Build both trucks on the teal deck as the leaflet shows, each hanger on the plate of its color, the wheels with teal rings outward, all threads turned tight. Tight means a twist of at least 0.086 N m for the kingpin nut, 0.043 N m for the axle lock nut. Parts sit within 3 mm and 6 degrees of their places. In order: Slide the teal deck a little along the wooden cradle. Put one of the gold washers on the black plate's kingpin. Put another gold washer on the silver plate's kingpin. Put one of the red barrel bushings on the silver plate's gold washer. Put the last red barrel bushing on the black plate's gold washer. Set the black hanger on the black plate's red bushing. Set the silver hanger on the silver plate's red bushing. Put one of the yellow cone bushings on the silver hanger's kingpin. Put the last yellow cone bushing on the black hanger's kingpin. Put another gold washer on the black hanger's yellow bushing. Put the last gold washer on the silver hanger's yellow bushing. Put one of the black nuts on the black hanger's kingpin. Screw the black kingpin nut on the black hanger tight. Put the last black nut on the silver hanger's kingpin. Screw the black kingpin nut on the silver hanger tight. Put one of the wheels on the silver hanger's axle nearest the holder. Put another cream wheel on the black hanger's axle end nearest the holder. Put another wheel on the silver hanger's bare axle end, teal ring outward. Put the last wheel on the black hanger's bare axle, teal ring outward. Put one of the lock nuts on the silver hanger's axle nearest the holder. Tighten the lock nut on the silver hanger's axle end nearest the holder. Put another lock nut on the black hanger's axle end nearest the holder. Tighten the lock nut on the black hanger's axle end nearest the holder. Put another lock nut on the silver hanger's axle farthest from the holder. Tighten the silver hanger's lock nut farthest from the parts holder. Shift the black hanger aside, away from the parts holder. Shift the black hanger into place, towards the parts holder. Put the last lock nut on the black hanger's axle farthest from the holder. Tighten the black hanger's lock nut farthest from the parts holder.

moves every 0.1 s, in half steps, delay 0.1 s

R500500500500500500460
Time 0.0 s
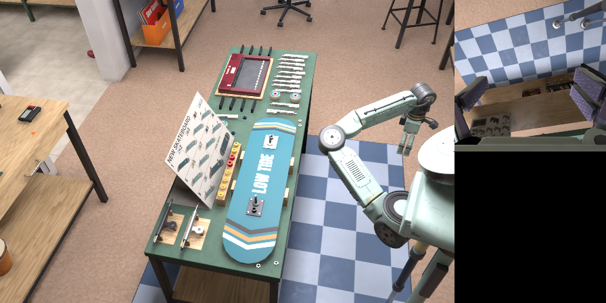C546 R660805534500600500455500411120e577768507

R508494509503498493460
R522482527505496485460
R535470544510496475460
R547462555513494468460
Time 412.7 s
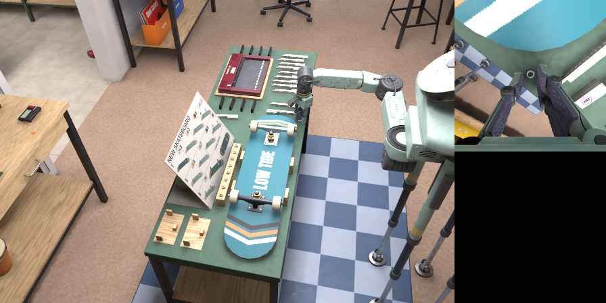C546 R569837616500600500451500587022e657785598

hold
hold
hold
hold
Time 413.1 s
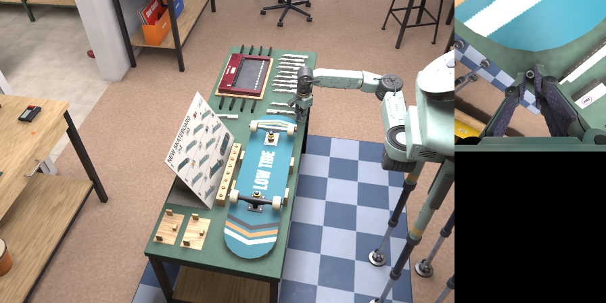C546 R569837616500600500451500587013e657785598

hold
hold
hold
hold
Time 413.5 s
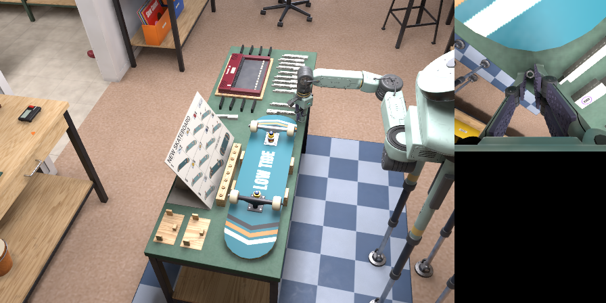C546 R569837616500600500451500587012e657785598

hold
hold
hold
hold
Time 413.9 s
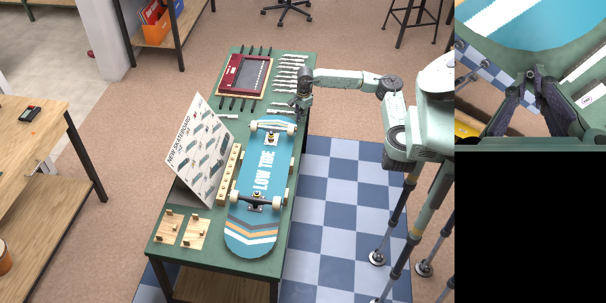C546 R569837616500600500451500587012e657785598

hold
R500478500
R500456500
R496436498500498500500
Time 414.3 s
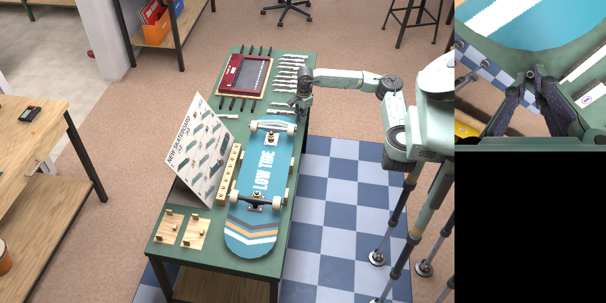C546 R569836616500600500451500587012e657784598

R490428495498494501500
R475414487496488500500
R463408479494484502500
R452402473494480502500
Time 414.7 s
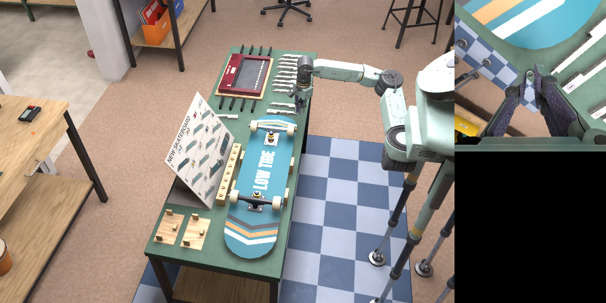C546 R566821615499600499447501585012e654777597

R449404471495478503500
R441412466493476504500
R430424461490474504500
R416446454492474503500
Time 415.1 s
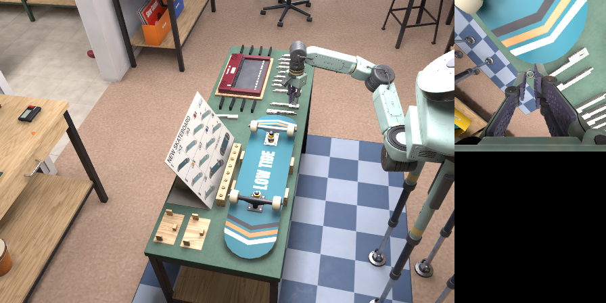C546 R556801609498600494435503576012e641769595

R409470449493476504500
R401486444494478506500
R399496445494478506500
R399500445494478506500
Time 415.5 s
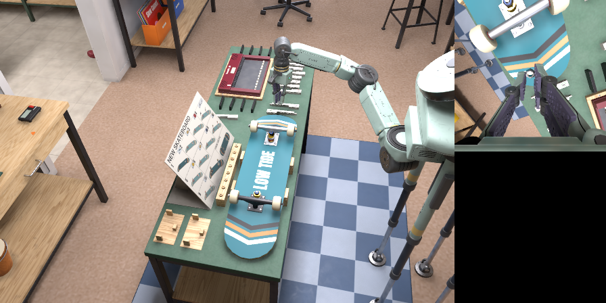C546 R537793598497599487422506563012e622766591

R399502445494478506500
R402508446495478508500
R405520447494478509500
R409540449494478509500
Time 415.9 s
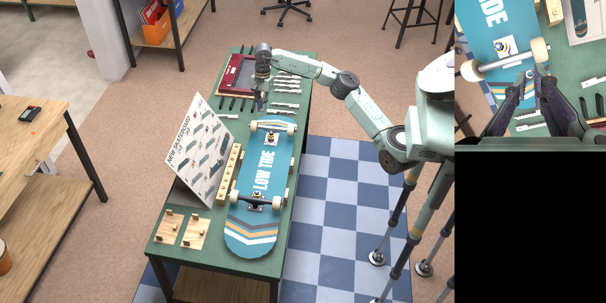C546 R517793587496598482413505549012e602767583

R415558455494478509500
R426574462495478508500
R434584466494478509500
R448578474495482508500
